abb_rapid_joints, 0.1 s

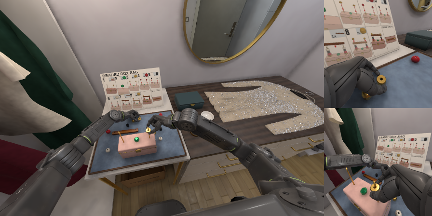R joints 31 40 -44 125 52 -55 61, 434 -5 1025, -19 70 -69, 96 26 0, 12, tips 13 22 105, 12 56 105, 5 37 55, -8 35 49, -18 34 45. L joints 53 19 -64 47 96 -33 2, 655 64 860, -11 -62 -78, -98 18 0, 17, tips 13 -18 104, 12 -59 105, 5 -36 62, -8 -34 55, -18 -32 50. Torso joints 791. Base. Camera 134 -14 1464, 70 -12 -71, -17 -98 0
T_ROB_R: MoveAbsJ [30.8,39.6,-44.3,125.4,52.1,-55.1,61.4], vmax, fine, tool0;
T_ROB_R: g_MoveTo 11.9;
T_ROB_R: Set_thumb [13.3,21.8,104.7];
T_ROB_R: Set_index [12.4,55.9,105.4];
T_ROB_R: Set_middle [5.3,36.7,54.9];
T_ROB_R: Set_ring [-8.2,35.1,49.3];
T_ROB_R: Set_little [-18.2,33.9,45.2];
T_ROB_L: MoveAbsJ [53.0,19.4,-63.6,46.8,96.1,-33.0,1.5], vmax, fine, tool0;
T_ROB_L: g_MoveTo 17.1;
T_ROB_L: Set_thumb [12.9,-18.2,104.5];
T_ROB_L: Set_index [12.3,-59.4,104.8];
T_ROB_L: Set_middle [5.5,-36.2,62.1];
T_ROB_L: Set_ring [-8.5,-34.1,55.0];
T_ROB_L: Set_little [-18.0,-32.3,49.5];
Set_torso [791.0];
Set_base [0.0,0.0,0.0];

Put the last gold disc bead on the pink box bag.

T_ROB_R: MoveAbsJ [27.1,39.5,-45.8,122.3,50.1,-50.4,58.2], vmax, fine, tool0;
T_ROB_R: g_MoveTo 0.0;
T_ROB_R: Set_thumb [13.6,28.5,103.4];
T_ROB_R: Set_index [13.0,49.5,104.4];
T_ROB_R: Set_middle [5.3,37.3,55.1];
T_ROB_R: Set_ring [-8.3,35.1,48.7];
T_ROB_R: Set_little [-17.7,34.4,45.0];
T_ROB_L: MoveAbsJ [53.0,19.2,-63.5,46.4,96.1,-32.9,1.3], vmax, fine, tool0;
T_ROB_L: g_MoveTo 0.9;
T_ROB_L: Set_thumb [12.3,-22.5,104.5];
T_ROB_L: Set_index [12.3,-56.1,104.9];
T_ROB_L: Set_middle [5.2,-36.4,62.0];
T_ROB_L: Set_ring [-8.5,-34.4,54.4];
T_ROB_L: Set_little [-17.4,-32.3,48.8];
